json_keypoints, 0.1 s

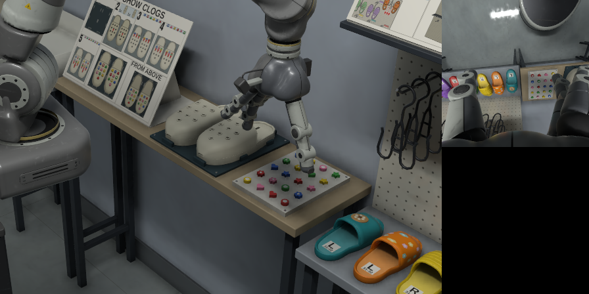R 430 -310 259, 0 0 -100, 0 100 0, 152, tips 0 -92 176, 30 122 160, 0 90 178, -30 122 160. Camera -350 -1234 941, 50 71 -50, 83 -56 4
{"arm": {"points": [429.9, -310.1, 379.4, 429.9, -396.1, 259.3, 430.0, -223.8, 259.4], "thumb": [0.0, -92.5, 176.0], "index": [30.3, 121.7, 159.8], "middle": [0.0, 89.9, 178.3], "ring": [-30.3, 121.7, 159.8]}}

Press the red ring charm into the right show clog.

{"arm": {"points": [433.5, -306.5, 373.2, 428.7, -385.0, 253.2, 438.4, -227.7, 253.3], "thumb": [0.0, -80.5, 176.0], "index": [30.3, 125.0, 156.8], "middle": [0.0, 77.9, 178.2], "ring": [-30.3, 125.0, 156.8]}}
